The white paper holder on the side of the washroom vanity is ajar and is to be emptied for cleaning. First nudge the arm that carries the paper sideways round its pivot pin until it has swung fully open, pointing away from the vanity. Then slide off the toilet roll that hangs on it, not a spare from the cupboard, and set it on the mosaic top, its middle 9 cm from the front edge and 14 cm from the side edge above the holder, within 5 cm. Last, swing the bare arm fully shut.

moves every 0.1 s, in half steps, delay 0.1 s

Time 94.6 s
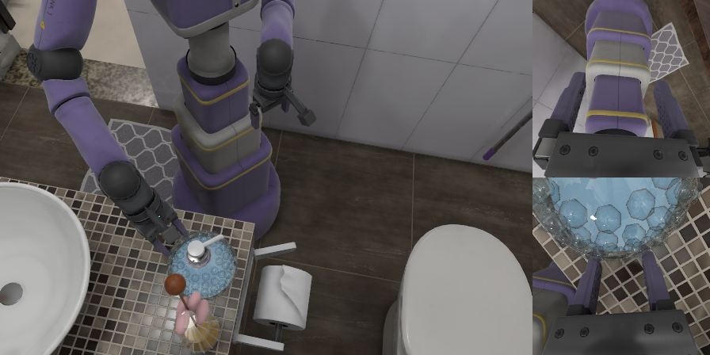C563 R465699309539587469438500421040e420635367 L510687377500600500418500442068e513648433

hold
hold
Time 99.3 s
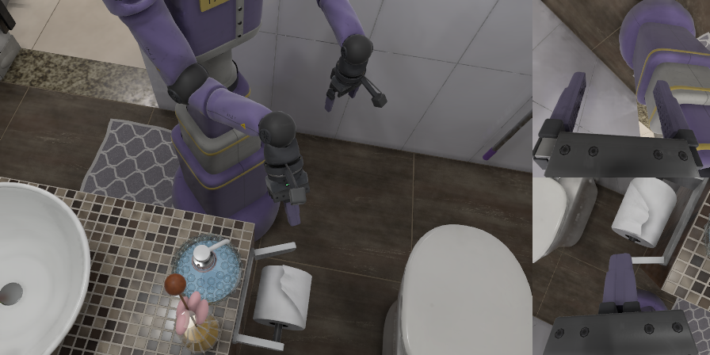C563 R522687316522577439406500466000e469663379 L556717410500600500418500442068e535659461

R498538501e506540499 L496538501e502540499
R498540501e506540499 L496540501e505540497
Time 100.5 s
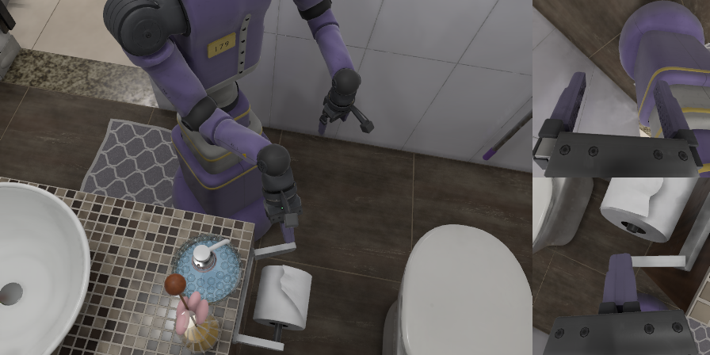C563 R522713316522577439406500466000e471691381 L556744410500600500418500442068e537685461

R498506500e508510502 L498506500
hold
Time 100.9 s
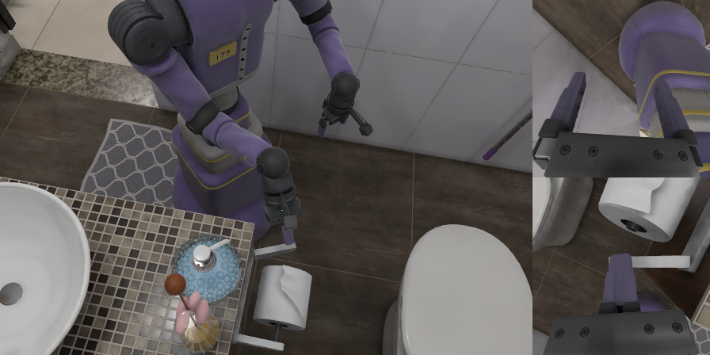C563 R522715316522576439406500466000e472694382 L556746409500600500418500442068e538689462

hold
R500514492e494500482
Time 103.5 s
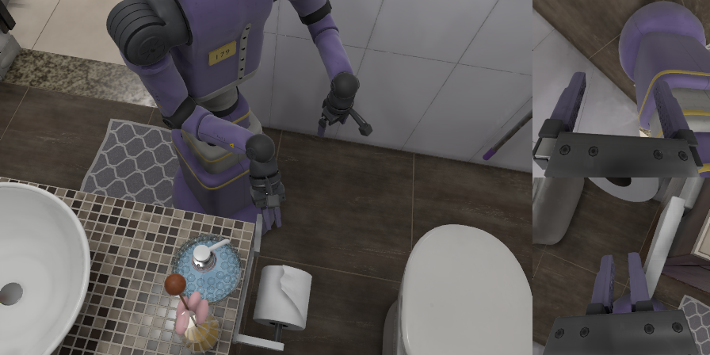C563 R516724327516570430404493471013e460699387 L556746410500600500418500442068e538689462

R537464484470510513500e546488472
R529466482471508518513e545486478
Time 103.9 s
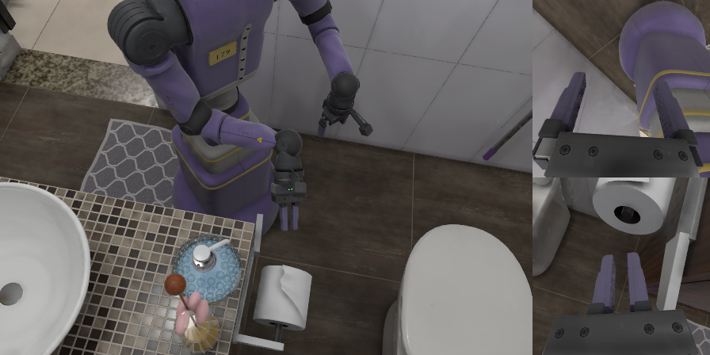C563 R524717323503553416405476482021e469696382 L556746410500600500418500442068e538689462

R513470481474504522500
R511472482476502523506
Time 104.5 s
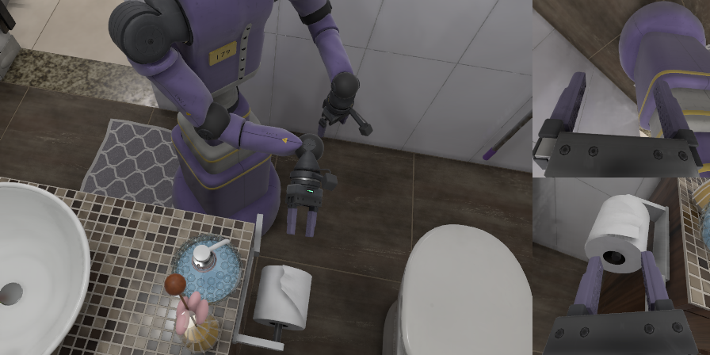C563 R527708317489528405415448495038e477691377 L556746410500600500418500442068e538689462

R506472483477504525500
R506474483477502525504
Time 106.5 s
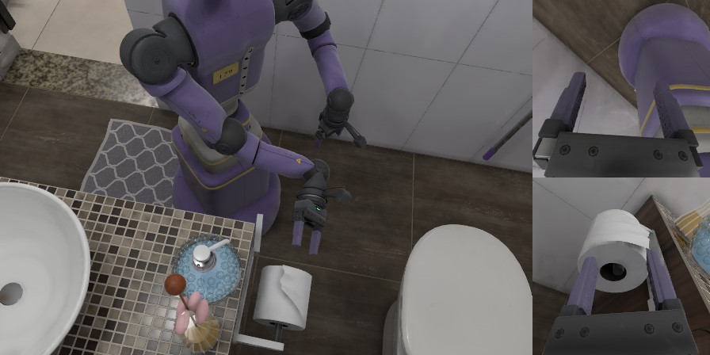C563 R530718312483502402430429511048e486700372 L556762410500600501418500442068e539702462

R496538501e500546498 L498538500e505540497
R496536501e499546498 L498536500e507540498
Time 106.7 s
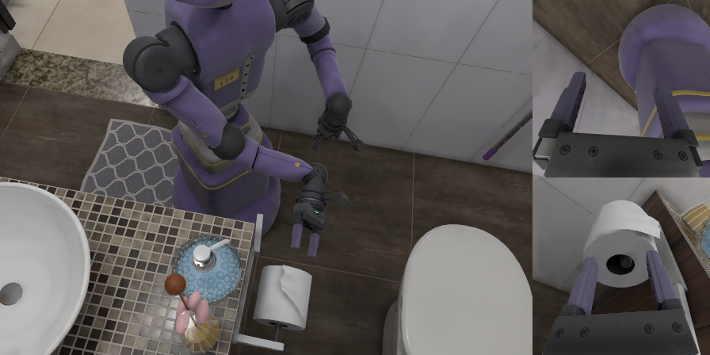C563 R530724312483502402430429511048e486708372 L556768410500600501418500442068e540708462

R496536501e501546496 L500538502e505538497
R496538501e501544496 L500540502e505540497
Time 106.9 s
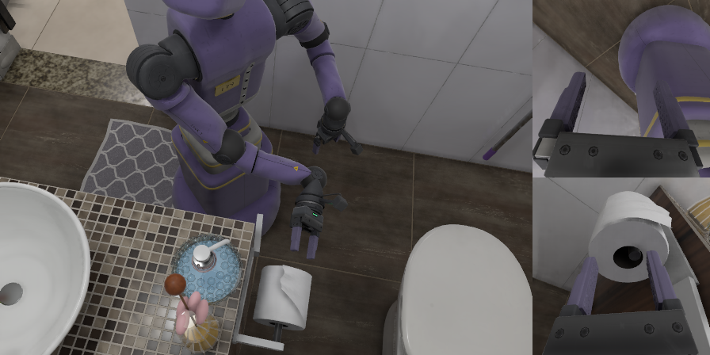C563 R530727312483502402430429511048e485711372 L556771410500600500418500442068e540710462

R498536501e502544499 L498538500e507538496
R498534501e500546498 L498534500e507538498
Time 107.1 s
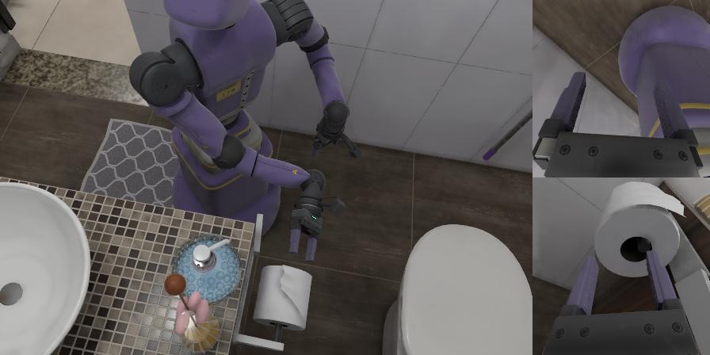C563 R530733312483502402430429511048e485719372 L556777410500600501418500442068e541717462

R498526500e499548498 L498526500e508536500
R496514499e500534500 L500516500e508524500
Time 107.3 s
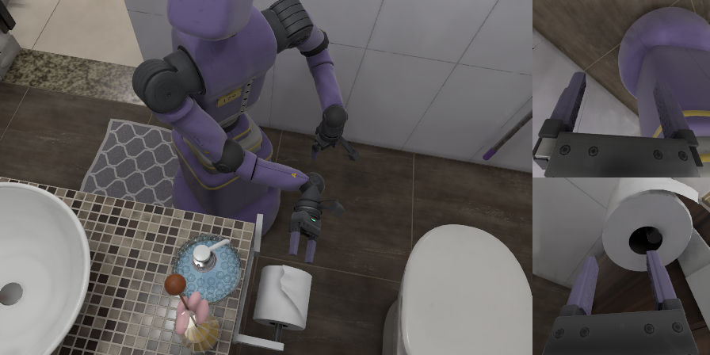C563 R530737312483502402430429511048e484724371 L556781410500600500418500442068e541721462

R498502501
hold
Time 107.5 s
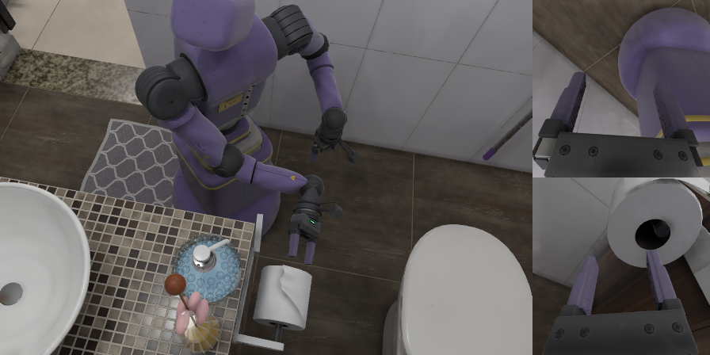C563 R530738312483502402430429511048e484726372 L556782410500600501418500442068e542722462

R496498501
hold
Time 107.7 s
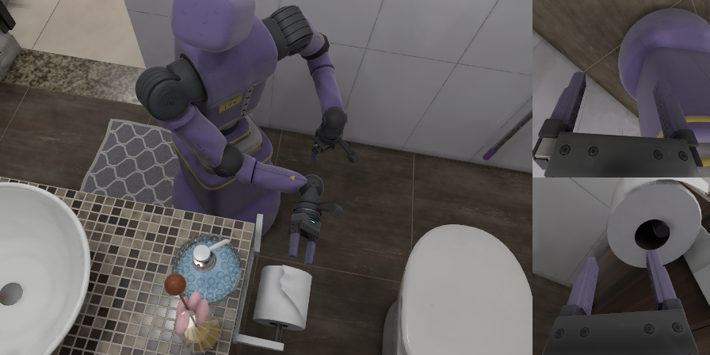C563 R530737312483502402430429511048e484726372 L556782410500600500418500442068e542721462

hold
R494502484
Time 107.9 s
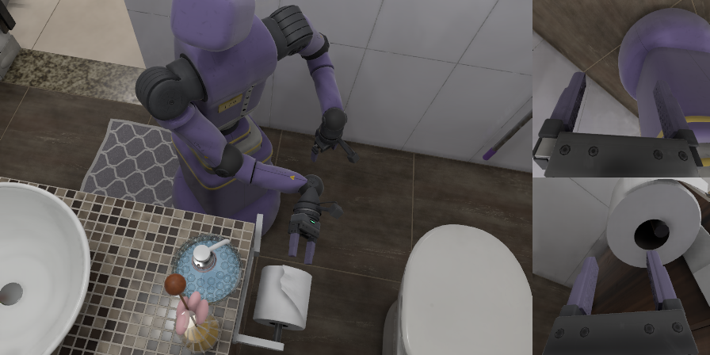C563 R530737312483502402430429511048e484726372 L556782410500600500418500442068e542721462

R492502467498500500500
R488502456 L498498500
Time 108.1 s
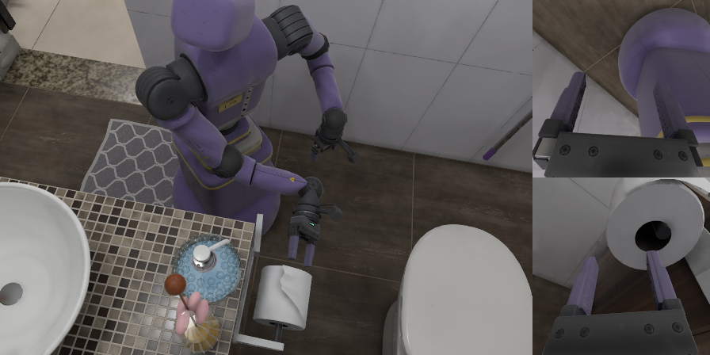C563 R530738310483502402430429511048e484726371 L556782410500600500418500442068e542721462

R486502449
R486500449
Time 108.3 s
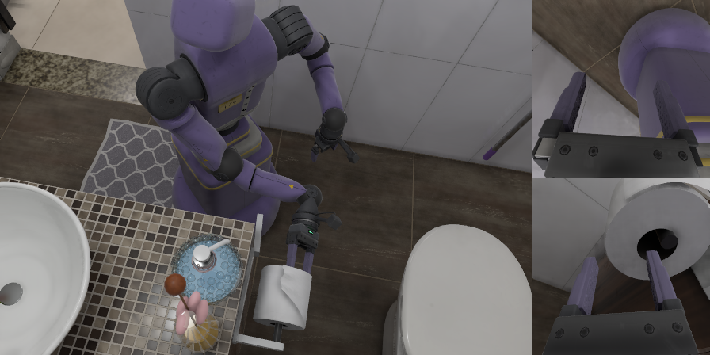C563 R529738304483501402430429511048e484725368 L556782410500600500418500442068e542722462

R487498452500500500496
R491496463
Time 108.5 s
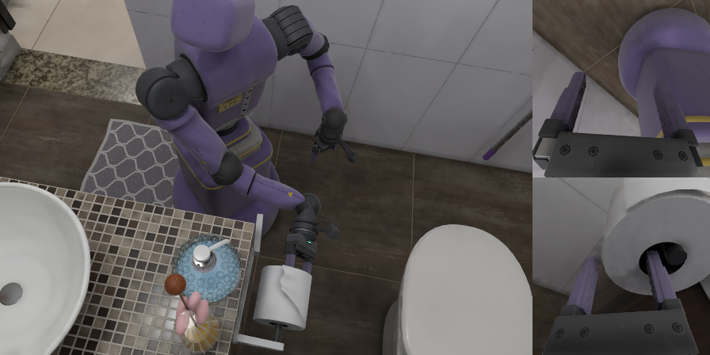C563 R527738297483501402430429512047e484723364 L556782410500600500418500442068e542722462

R492494473
R493494488
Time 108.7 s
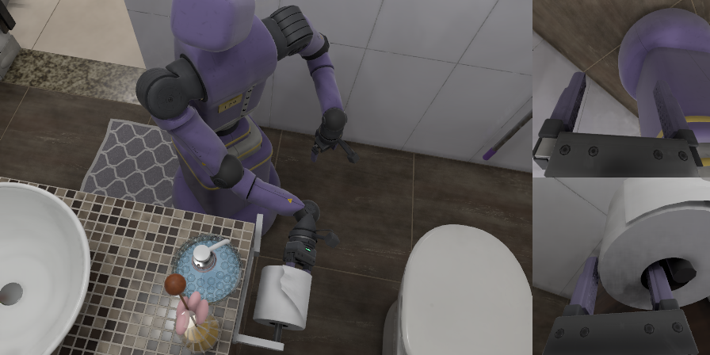C563 R527738295482501402430429512044e485723363 L556782409500600500418500442068e542722462

hold
hold
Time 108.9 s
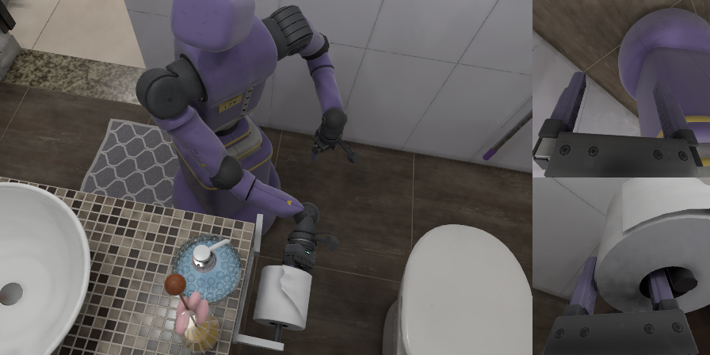C563 R526738294483501402430429512044e484722362 L556782410500600500418500442068e542721462

R498498501500500500488
hold
hold
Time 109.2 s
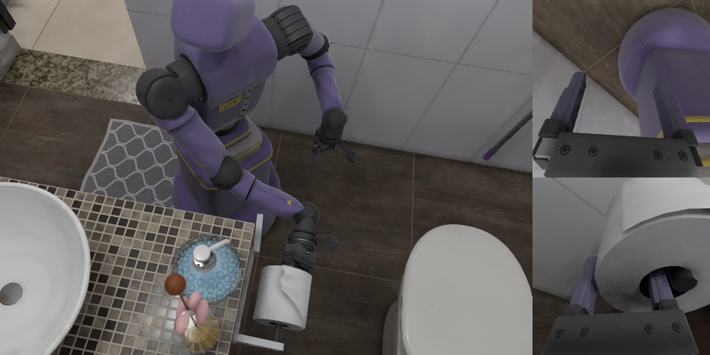C563 R526738294483501402430429512039e484722362 L556782410500600500418500442068e542722462

hold
R496498501500500498494
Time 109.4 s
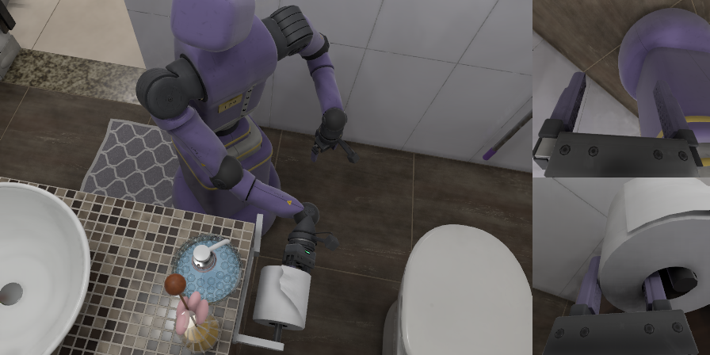C563 R526738294483501402430429512035e484722362 L556782410500600500418500442068e542722462

hold
R496500501500500500490
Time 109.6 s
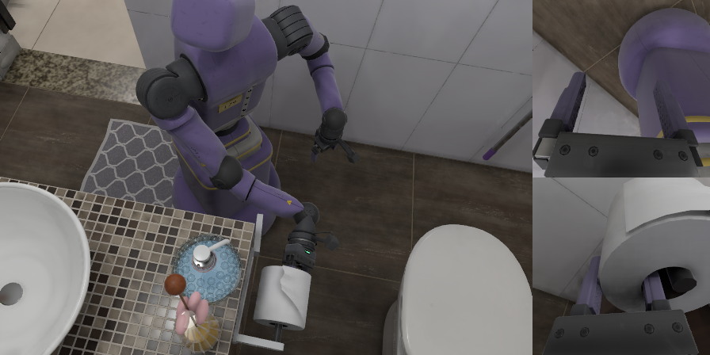C563 R526737294483501402430430512034e484722362 L556782410500600500418500442068e542721462

R498498501500500500490
R500496500502500500490
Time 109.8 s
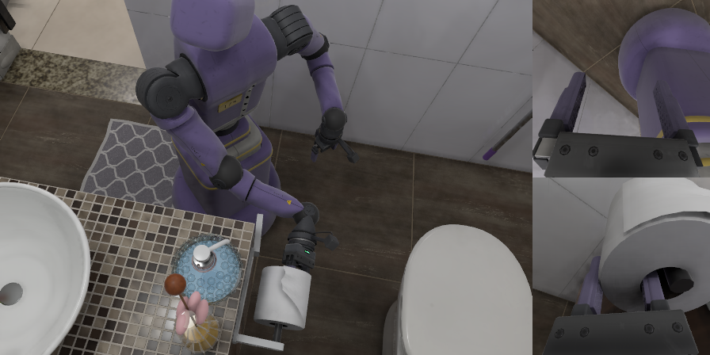C563 R526737294482501402430429512032e484722362 L556782410500600500418500442068e542722462

R502494500
R502492500
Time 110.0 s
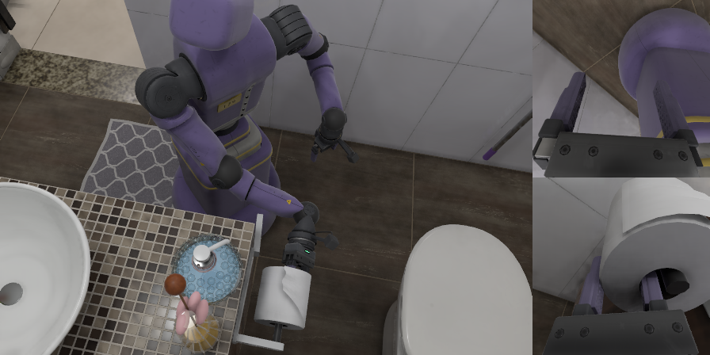C563 R526736294482501402430429512031e484722362 L556782410500600500418500442068e542722462

R500494500500498500490
hold
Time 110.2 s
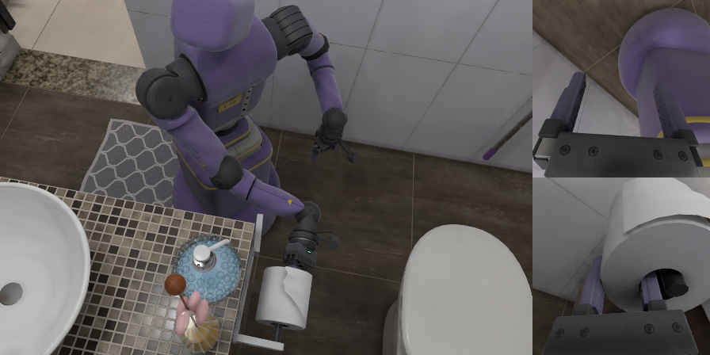C563 R527736293482501402430429512030e484722362 L556782409500600501418500442068e542722462

hold
R498498501
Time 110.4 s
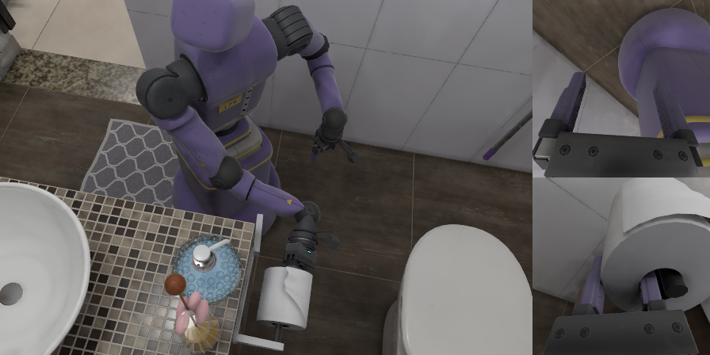C563 R527736293483501402430429512029e484723362 L556782410500600500418500442068e542722462

hold
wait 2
Re499494485
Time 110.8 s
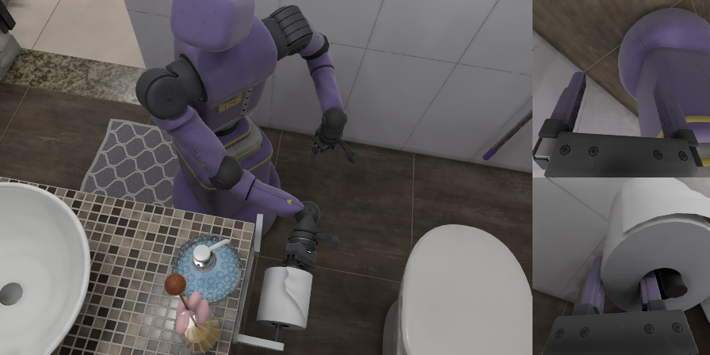C563 R527735293483501402430429512029e484722362 L556782410500600500418500442068e542722462

R499498506
R499498520e498498493
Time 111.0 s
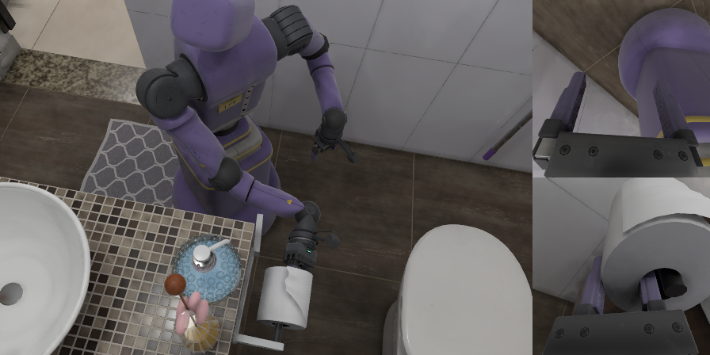C563 R527735294483501402430429512029e484722360 L556782410500600500418500442068e542722462

R505498540e499504506
R507498555
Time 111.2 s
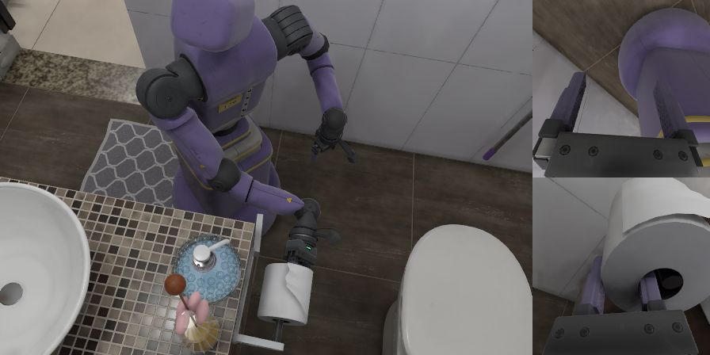C563 R527735298483501402430429512029e483723361 L556782409500600500418500442068e542721462

R509498566
R509500572
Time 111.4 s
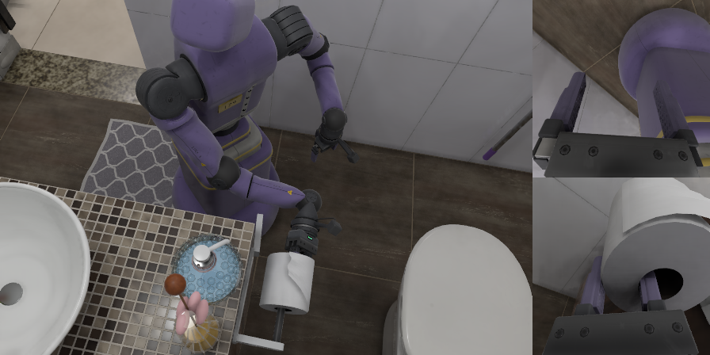C563 R528735303483501402430429512029e483724362 L556782410500600501418500442068e542722462

R509500572
R511500573
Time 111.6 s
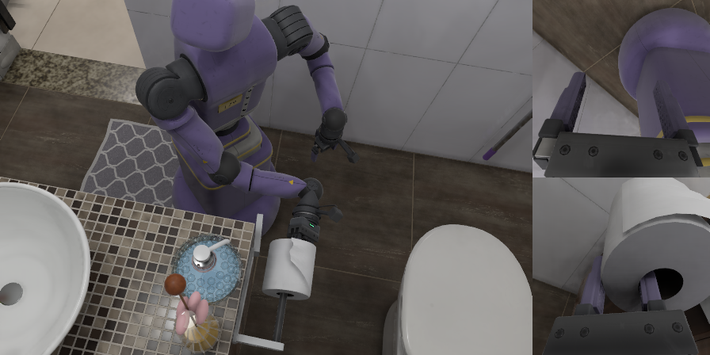C563 R530736313483501401431429512029e483726368 L556782410500600500418500442068e542722462

R510498568
R509498558502500499500
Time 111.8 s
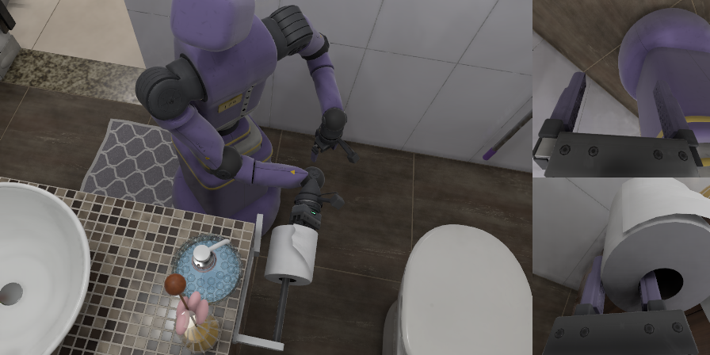C563 R531736321483501402430429512029e484726372 L556782410500600501418500442068e542722462

R506498543
R501498523
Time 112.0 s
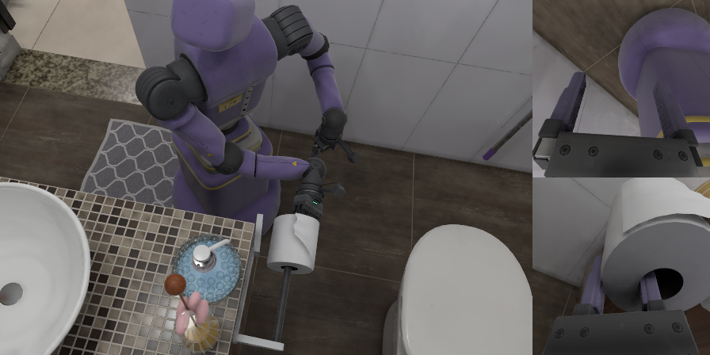C563 R532736325483501402430429511029e485726373 L556782410500600501418500442068e542722462

R498498508
hold
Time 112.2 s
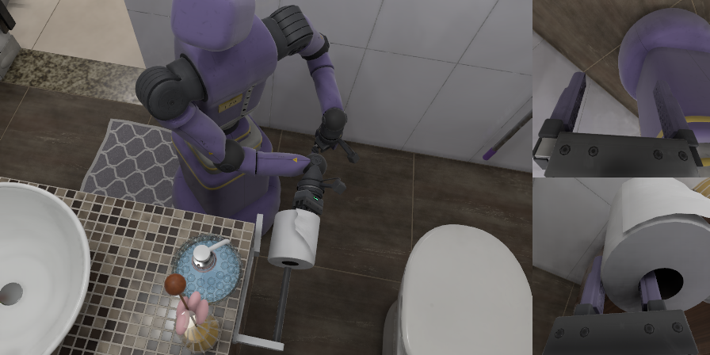C563 R532736327483502402430429511029e485726375 L556782410500600501418500442068e542722462

hold
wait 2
R494496501
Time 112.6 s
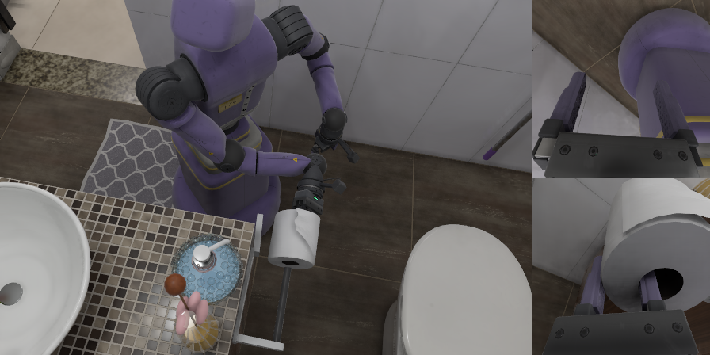C563 R532736327483502402430429511029e485726375 L556782410500600500418500442068e542722462

hold
hold
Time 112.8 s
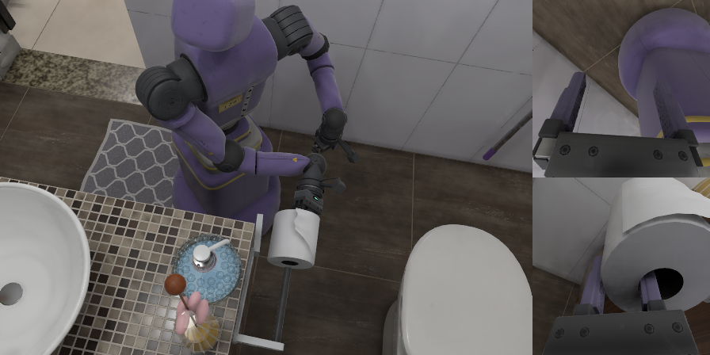C563 R532735327483502402430429511029e485726375 L556782410500600500418500442068e542722462

hold
R498494501 L498496500
R498484501498500500500e504484499 L498486500e502488499
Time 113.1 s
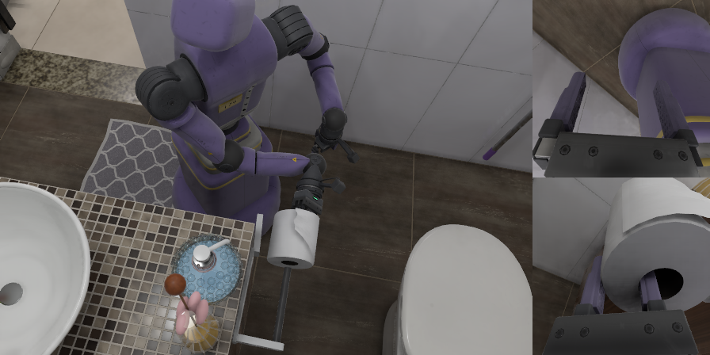C563 R532735327483502402430429511029e485726375 L556782410500600501418500442068e542722462

R496472499e504470499 L500474500499500498500e502476499
R496462499e504458501 L498464500e502466499
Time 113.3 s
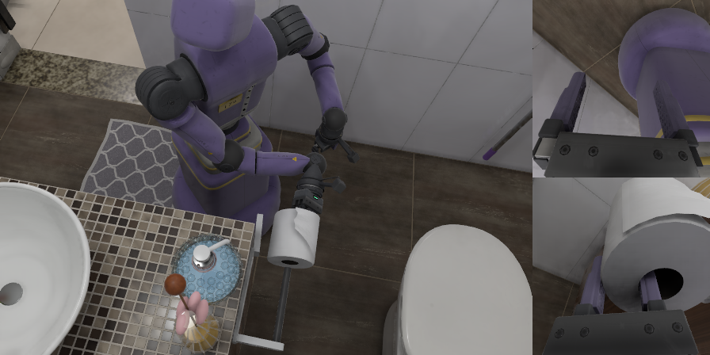C563 R532734327483501402430429511029e485725375 L556781409500600500418500442068e542721462

R496454501e503454503 L498456501e502462499
R498446501e502452500 L498446501e504458499
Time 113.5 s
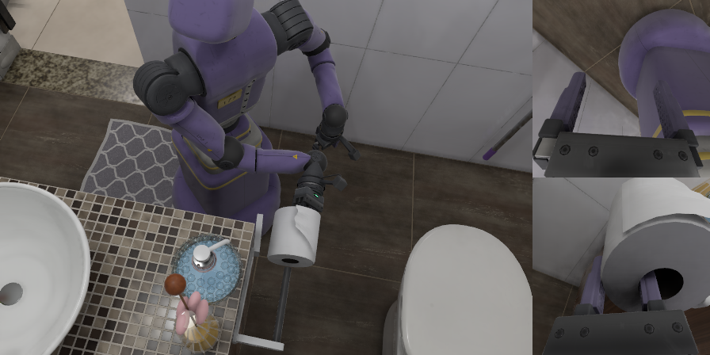C563 R532730327483501402430430512029e485721375 L556777409501600500418500442068e542717462

R498450501e504452501 L498450500e504460499
R498456500e503452503 L498458500e501462496
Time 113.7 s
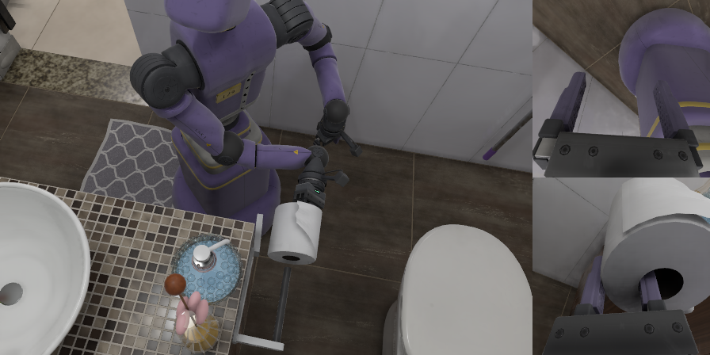C563 R532724327483501402430430512029e484716375 L556771409501600500418500442068e542712463

R498456500e503452503 L500456502e500462498
R496458501e504452501 L500458502e500462498
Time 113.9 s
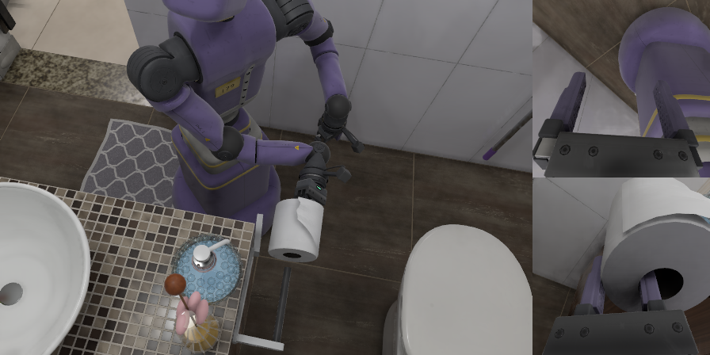C563 R532718327483501402430430512029e485709376 L556765409501600500418500442068e542705463

R496458501e504452499 L498460501e501462496
R498456501e505450497 L498458500e503462497
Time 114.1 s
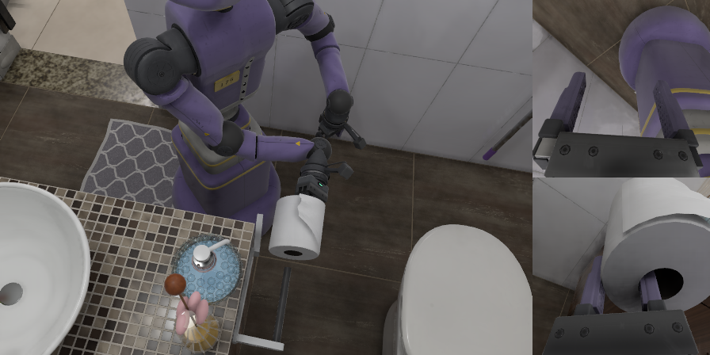C563 R532715327483501402430430512029e485706376 L556762409501600500418500442068e542703463

R498458501e505450497 L498458500e501462496
R496460499e505450497 L498460501e500462498
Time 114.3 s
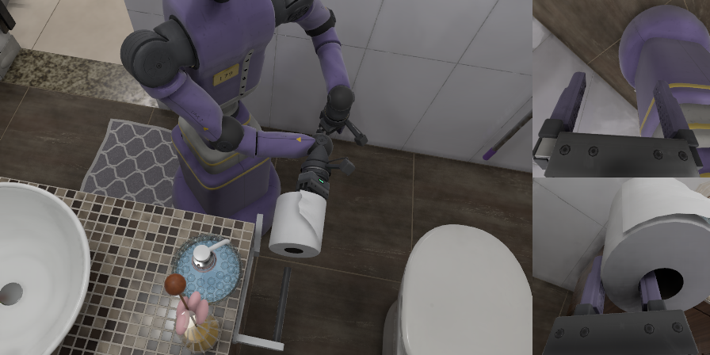C563 R532710327483501402430430512029e485701376 L556757409501600500418500442068e542699463

R496460499e504450499 L498460501e500460498
R496456501e504452501 L498458501e500460498
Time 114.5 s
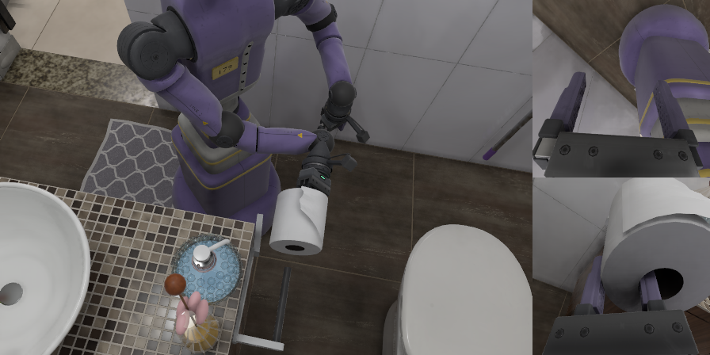C563 R532706327483501402430430512029e485696375 L556753409501600500418500442068e542694463

R498458501e505452503 L498458501e501460496
R498460501e505452503 L498460501e501462496
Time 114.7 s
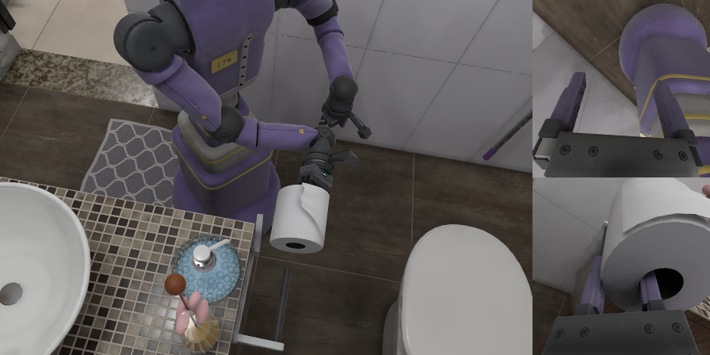C563 R532700327483501402430430512029e485688376 L556747409501600500418500442068e542688463

R496458501e505454503 L498460500e501462496
R496458501e503452503 L498458500e501462496
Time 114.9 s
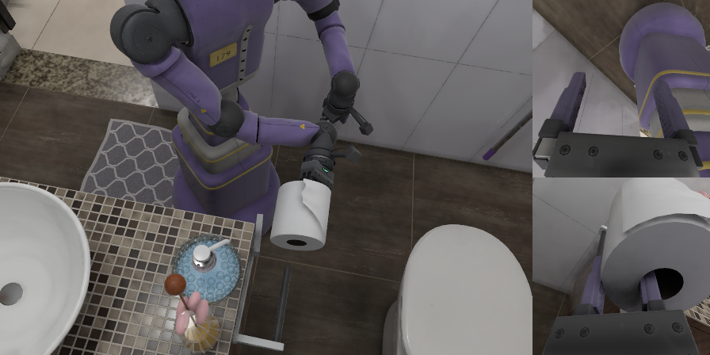C563 R532697327483501402430430512029e485686376 L556744410501600500418500442068e542685463

R496462501e505450503 L498462501e501462496
R496472499e509448504 L498472501e499464494
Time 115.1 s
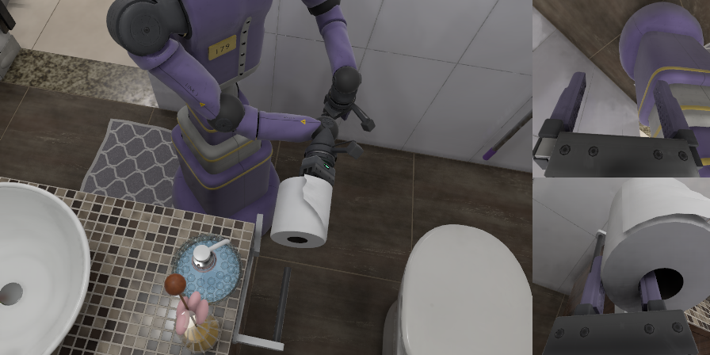C563 R532692327483501402430430512029e485678377 L556739409501600500418500442068e542679463

R498484500e509464498 L498482501e499478494
Re506484493 Le503494497
